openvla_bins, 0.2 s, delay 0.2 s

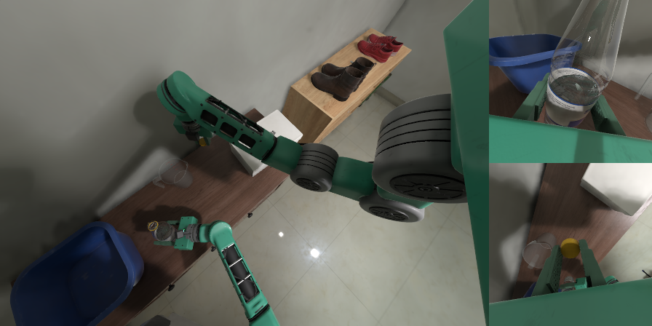R -154 -77 615, 0 36 93, 99 14 -5, 30. L -331 272 634, -99 6 14, 3 -83 56, 60. Base. Camera 827, 0 -36 -93

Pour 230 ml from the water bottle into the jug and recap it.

128 128 128 128 128 128 55 122 108 130 100 128 134 137 128 128 128
